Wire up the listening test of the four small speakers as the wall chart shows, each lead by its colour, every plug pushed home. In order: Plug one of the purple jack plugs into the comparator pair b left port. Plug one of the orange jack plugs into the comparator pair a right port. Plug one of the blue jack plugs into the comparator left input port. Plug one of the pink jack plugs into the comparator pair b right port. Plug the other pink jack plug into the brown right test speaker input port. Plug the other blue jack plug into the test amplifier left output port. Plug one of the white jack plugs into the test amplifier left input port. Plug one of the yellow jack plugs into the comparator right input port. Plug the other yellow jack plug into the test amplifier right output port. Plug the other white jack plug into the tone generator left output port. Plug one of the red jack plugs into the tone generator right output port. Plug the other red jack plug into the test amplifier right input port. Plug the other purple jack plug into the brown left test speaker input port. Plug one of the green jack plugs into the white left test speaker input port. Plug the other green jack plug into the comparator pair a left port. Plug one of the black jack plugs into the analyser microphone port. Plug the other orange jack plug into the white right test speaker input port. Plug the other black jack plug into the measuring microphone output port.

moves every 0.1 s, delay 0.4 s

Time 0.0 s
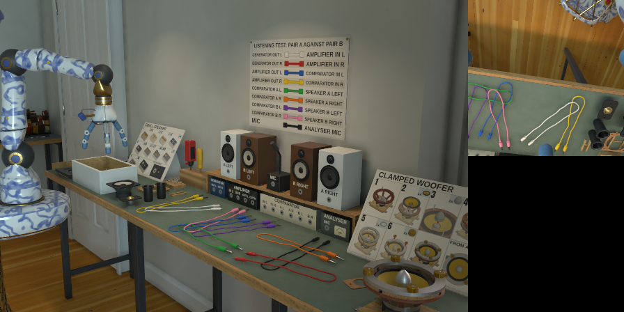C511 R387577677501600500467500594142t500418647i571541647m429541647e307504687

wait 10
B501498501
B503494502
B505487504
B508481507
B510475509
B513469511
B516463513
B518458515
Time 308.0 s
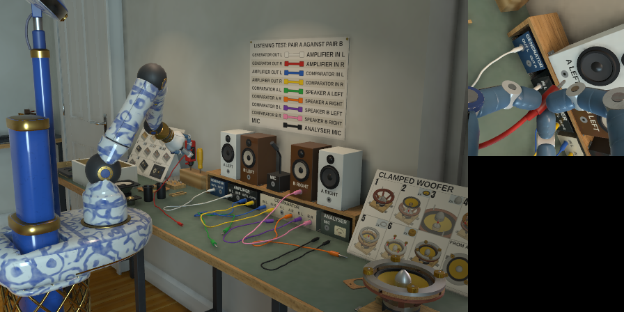C511 R454600763548555568587462469008t500487633i508505631m488507633e436518655

R515544521496508504500
R515542521496507504500
R516538520496507503500
R516534520497506502500
R516528518499504502500
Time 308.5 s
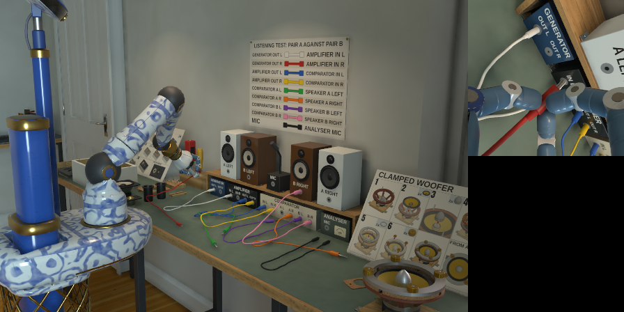C511 R461627773553565554584464460008t500487633i508504631m488507633e446538676

R514520515499503502500
R512513512500503501500
R509508509
R505502505501500500500
Rt500504498m505497497
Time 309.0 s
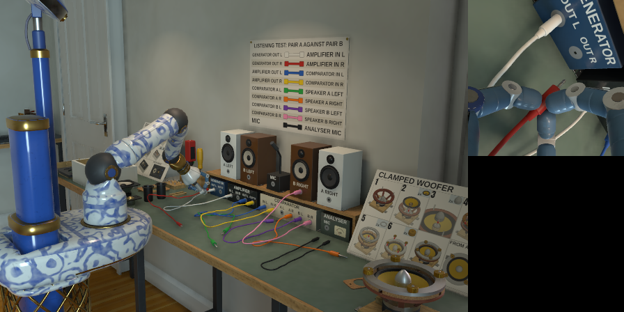C511 R469648783555572542581466453008t500487633i508504631m488507633e447558690

Rt500503498m504497497
hold
Ri499500500
hold
R501499500
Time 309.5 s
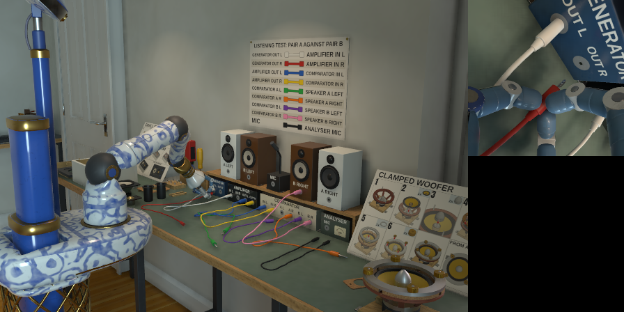C511 R473653787555573540580466451008t500487633i508504631m488507633e447564693

hold
hold
hold
R504500502500501500500
R507502504
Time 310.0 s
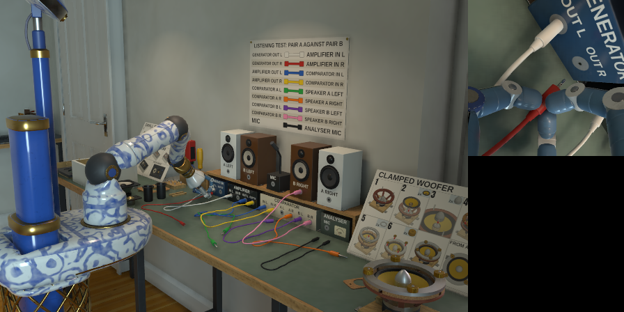C511 R473652787555573540581466451008t500487633i508504631m489508633e447564693

R505502503
hold
hold
hold
hold
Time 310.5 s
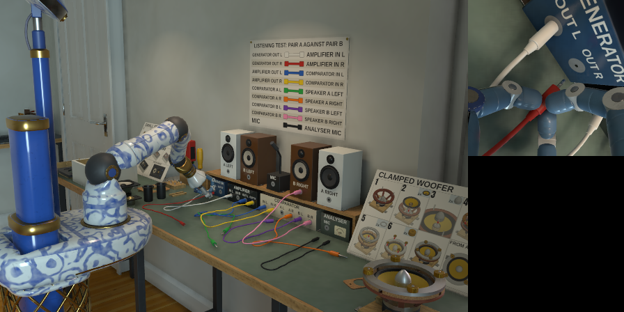C511 R475653788555573540580466450008t500487633i507504631m489508633e447565693

R501500500
R502499501
R503499502500499501500
R503499502
R504499502
R504499502499499500500
R504499502
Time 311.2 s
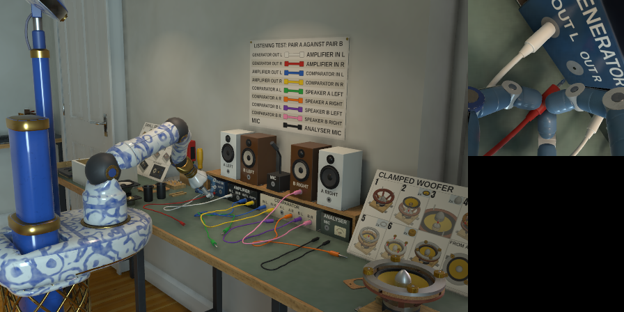C511 R476653789555573540580466451008t500487633i507504631m489508633e447565693

R505499502500499501500
R504500503500499501500
R504500503
R504500503
R503500502
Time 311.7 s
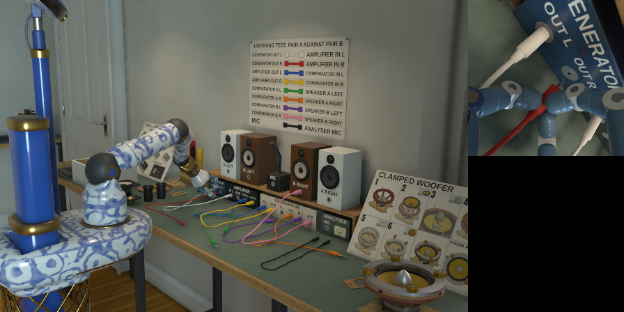C511 R478653790554574540581467452008t500487633i507504631m489508633e448566693

R503499502
R502499502
hold
hold
R501499500503498495500t500505497i499499499m506496496
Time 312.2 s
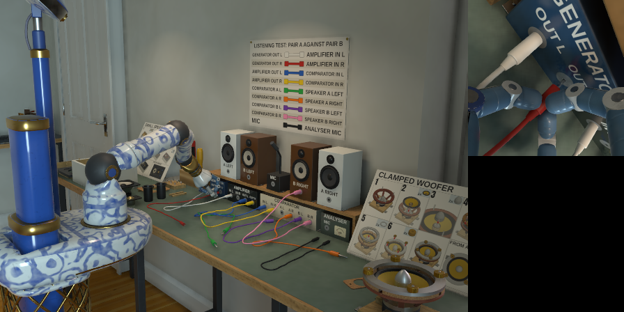C511 R480653791553575540582467453008t500487633i507504631m489508633e448568694

R501499499506497491500t500507496i495497497m509494494e501495497
R500499499507497491500t500509495i494496496m511493492
R500500499505497493500t500507495i495498497m509493493
R500500500503498496500i497498498m509492493
R501500501t500507495i498499499
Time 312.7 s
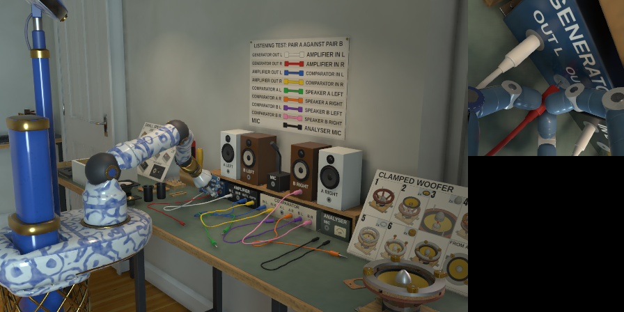C511 R480652792556571543581465453007t500487633i507504630m489508633e448568694

R503500502t500508495i496498498m510492493
R504499503t500509494i495497497m511492492
R505499503t500510493i495497496m512491490
R505500503i495497497m513491490
hold
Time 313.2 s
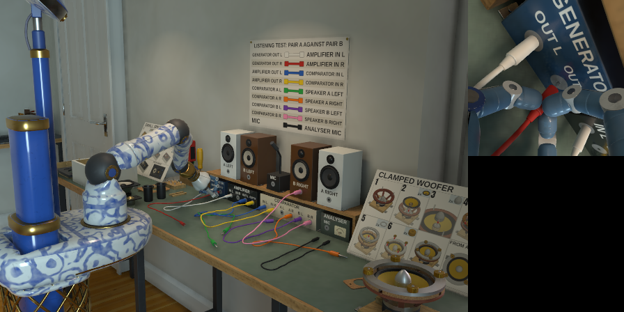C511 R480652792560563550580461454005t500487633i505503629m489508633e448567693

R502500502
hold
hold
R501499500
R500500500t500507495i499500500m509493492
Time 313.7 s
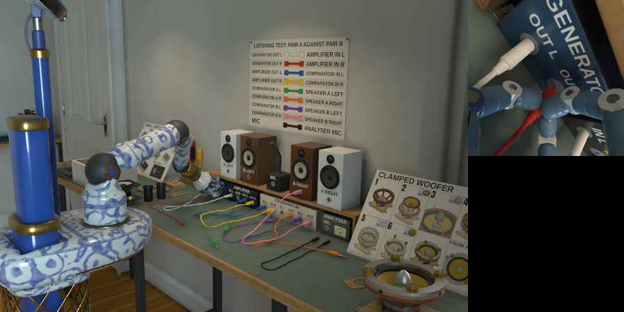C511 R482652793560563550580461454004t500487633i503502627m489508634e448568693

R499500499501500498500t500501497i506503503m502497496
R498501498503500496500t500497499i511506505m497500499
R496502497505500494500t500496499i512507505m496500499
R495502496506500492500t500496500m495500500
R495501496506500493500t500497500i504502501
R496501497505500495500m499501500
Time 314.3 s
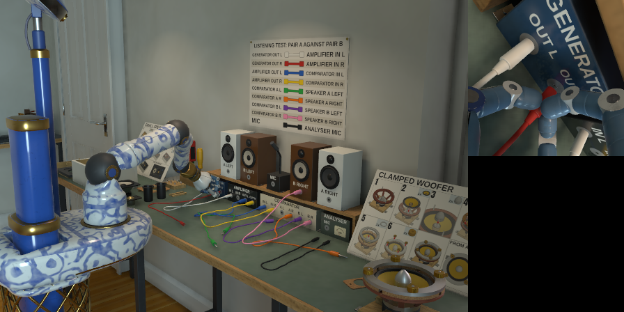C511 R482652792561562550579460453004t500487633i504502627m489508634e448567694

hold
Rt500499501m501500500
hold
Rt500505500i496498500m504497500
Rt500505500
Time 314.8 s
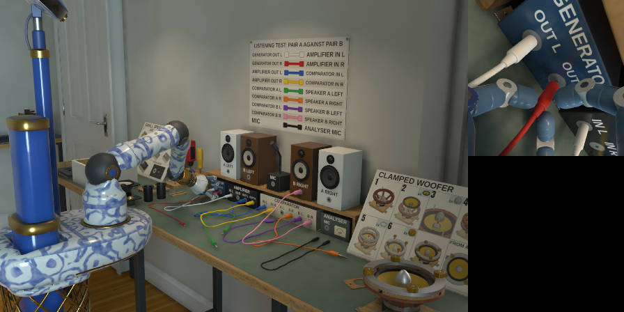C511 R480652791567549556574457449019t500483632i515509632m485508633e447569694

Rt500505500m504498500
Rt500504500i496498500m505498500
Rt500504500i496498500m505498500
Rt500499500m500500499
Ri496498500m500500499
Rt500499499i496498500
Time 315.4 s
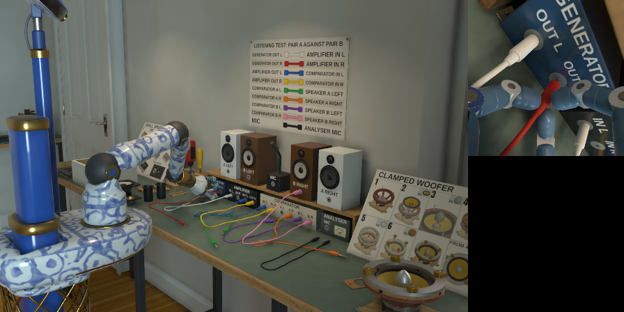C511 R480652791567549556574456449011t500487633i512507632m488506633e447569694

Ri498499500
Rt500508495i492496493m509494493
Rt500514490i485491485m518490485
Rt500519485i479488477m524486477
Rt500516488i483490484m520488482
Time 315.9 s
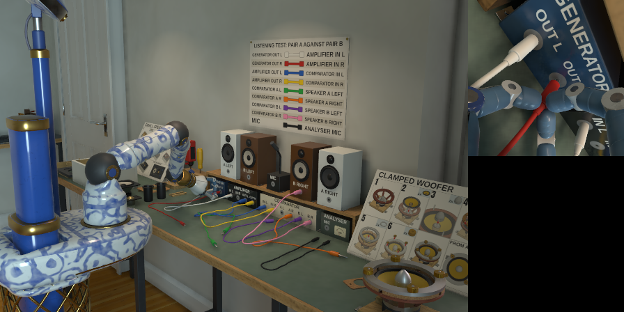C511 R480652791567549556574456449007t500486633i507504633m489507633e447569694

R501499500t500514489i487492489m518489484
R502498502t500515489i490494493m519489483
R504497503t500516488i492495496m520487481
R506497504t500518487i492495496m522486478
R508498506t500519485i491495494m523486476
R509498506m524486476
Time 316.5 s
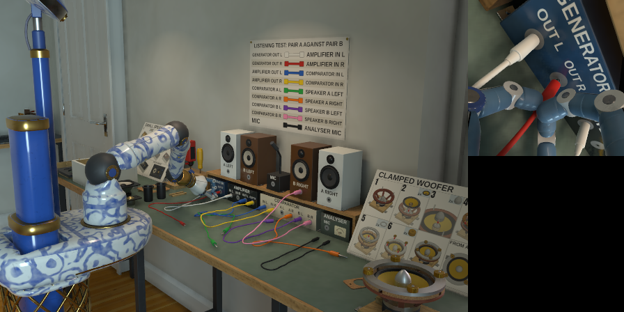C511 R479653791567549556574456449001t500488633i498499622m490506633e447569694

R510498506
R510498506
R509498506
hold
hold
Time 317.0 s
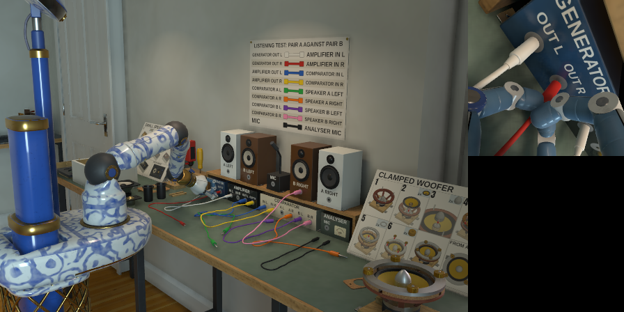C511 R480652792566550556575457450003t500489633i495497621m490507633e447569695

R506498503t500521484i490494493m526484473
R504498501
R503498501t500515488i497497498m521487480
R503499501t500503496i510505507m507495492
R503499500t500494499i520510510m497501497
R502498500t500500499i516508511m501498498
